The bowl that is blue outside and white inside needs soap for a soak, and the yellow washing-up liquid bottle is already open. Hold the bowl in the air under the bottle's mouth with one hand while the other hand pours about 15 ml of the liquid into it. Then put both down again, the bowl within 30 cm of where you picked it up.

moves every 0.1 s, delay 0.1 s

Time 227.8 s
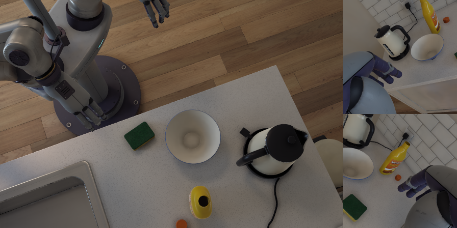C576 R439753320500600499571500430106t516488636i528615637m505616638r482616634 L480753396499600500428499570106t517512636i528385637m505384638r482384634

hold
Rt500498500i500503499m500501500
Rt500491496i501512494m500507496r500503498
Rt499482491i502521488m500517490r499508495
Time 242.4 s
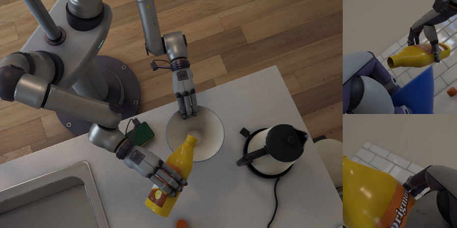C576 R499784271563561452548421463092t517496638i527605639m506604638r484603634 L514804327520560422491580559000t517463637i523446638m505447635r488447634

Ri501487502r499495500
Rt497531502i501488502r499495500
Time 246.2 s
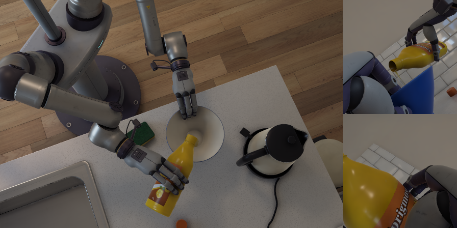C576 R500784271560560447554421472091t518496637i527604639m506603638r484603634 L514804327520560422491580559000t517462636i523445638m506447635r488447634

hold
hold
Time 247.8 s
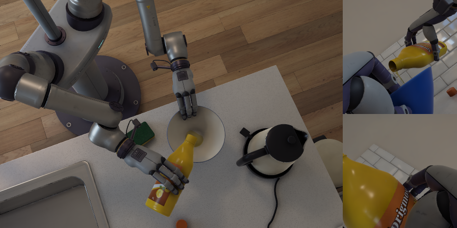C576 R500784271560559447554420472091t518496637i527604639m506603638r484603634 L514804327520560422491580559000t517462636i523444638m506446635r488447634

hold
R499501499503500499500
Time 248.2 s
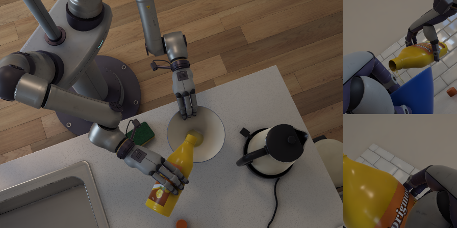C576 R500784271561560449553421470091t518496637i527604639m506603638r484603634 L514804327520560422491580559000t517462636i523444638m506446635r488447634

R498500498506500497500
R499499499
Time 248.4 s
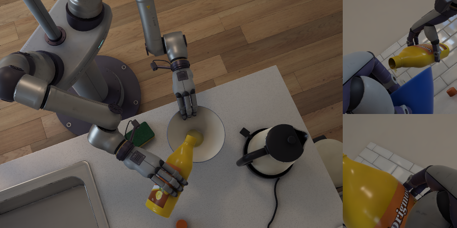C576 R500785270563562452551421465091t518496637i527604639m505603638r484603634 L514804327520560422491580559000t517462636i523444638m505446635r488447634

hold
R500499500500500500500
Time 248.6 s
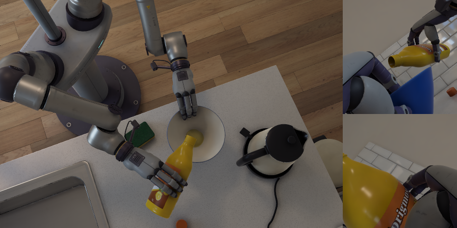C576 R499785270563562453550421464091t518496637i527604639m506603638r484603634 L514804327520560422491580559000t517462636i523444638m506446635r488447634

hold
hold
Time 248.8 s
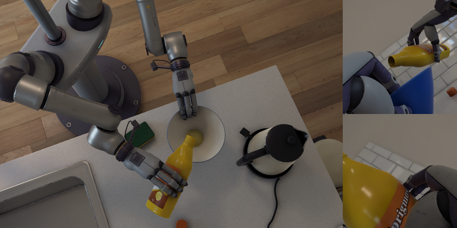C576 R500785270564562453550421464091t518496637i527604639m506603638r484603634 L514804327520560422491580559000t517462636i523444638m506446635r488447634

hold
hold
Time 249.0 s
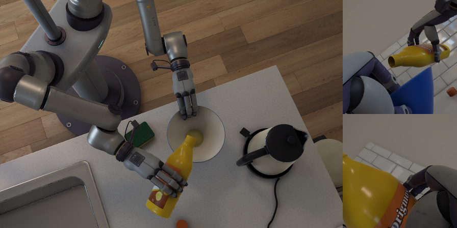C576 R500785270564562453550421464091t518496637i527604639m505603638r484603634 L514804327520560422491580559000t517462636i523444638m506446635r488447634

hold
hold
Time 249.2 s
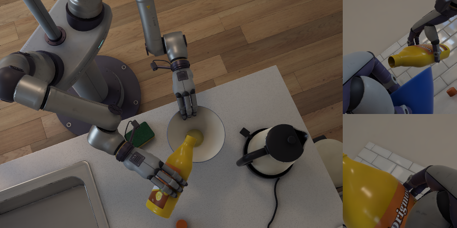C576 R500785270563562453550421464091t518496637i527604639m505603638r484603634 L514804327520560422491580559000t517462636i523444638m506446635r488447634

hold
hold
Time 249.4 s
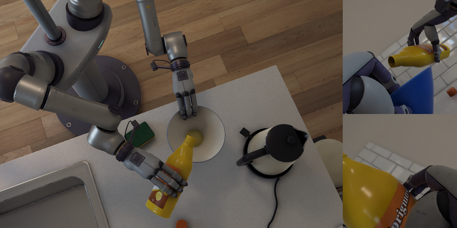C576 R500785270563562453550421464091t518496637i527604639m506603638r484603634 L514804327520560422491580559000t517462636i523444638m505446635r488447634

hold
hold
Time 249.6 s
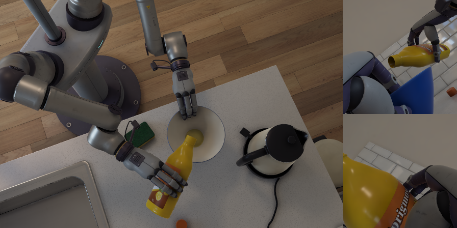C576 R500785270563562453550421464091t518496637i527604639m506603638r484603634 L514804327520560422491580559000t517462636i523444638m505446635r488447634

hold
hold
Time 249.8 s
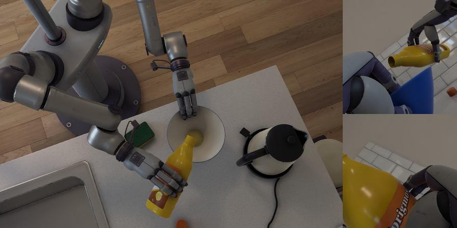C576 R500785270563562453550421464091t518496637i527604639m505603638r484603634 L514804327520560422491580559000t517462636i523444638m505446635r488447634

hold
hold
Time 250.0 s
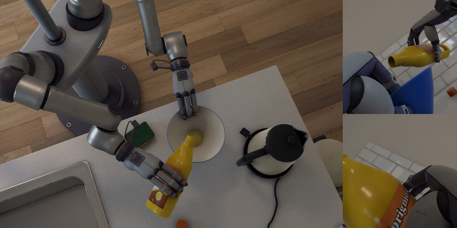C576 R500785270563562453550421464091t518496637i527604639m505603638r484603634 L514804327520560422491580559000t517462636i523444638m505446635r488447634

hold
hold
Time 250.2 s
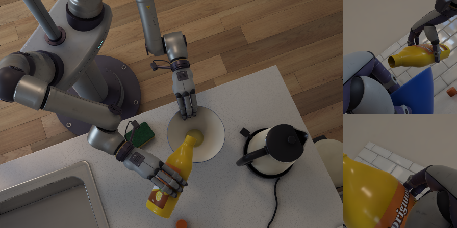C576 R500785270563562453550421464091t518496637i527604639m505603638r484603634 L514804327520560422491580559000t517462636i523444638m505446635r488447634

hold
hold
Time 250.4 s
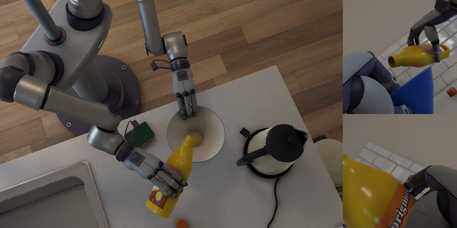C576 R500785270563562453550421464091t518496637i527604639m505603638r484603634 L514804327520560422491580559000t517462636i523444638m506446635r488447634

hold
hold
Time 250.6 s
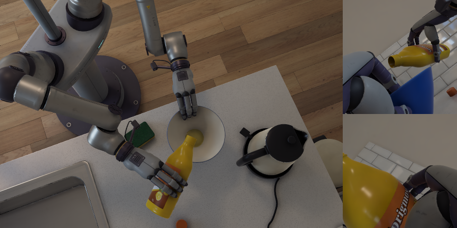C576 R500785270563562453550421464091t518496637i527604639m505603638r484603634 L514804327520560422491580559000t517462636i523444638m506446635r488447634

R499499500503500499500
R499499500506500497500 L500499501
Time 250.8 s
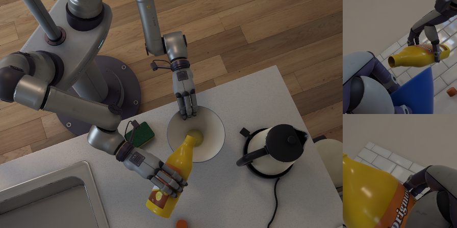C576 R500785270564562454550421464091t518496637i527604639m506603638r484603634 L514804327520560422491580559000t517462636i523444638m506446635r488447634

R499498499510501494500 L500500501
R499497499513501492500
